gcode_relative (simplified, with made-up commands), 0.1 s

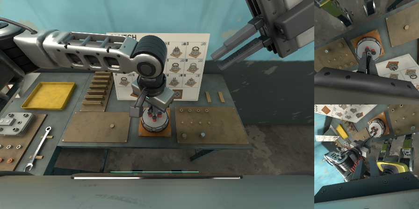R 314 -132 342, -10 69 -72, -28 -71 -64, 16. L 309 10 143, 1 -2 -100, 59 81 0, 4. Base. Head 0 57. Camera 110 0 489, 54 0 -84, 0 -100 0

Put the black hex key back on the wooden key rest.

T2 G91 G1 X0.0 Y-0.3 Z3.3 A-2.1 B1.0 C2.5 S0.0
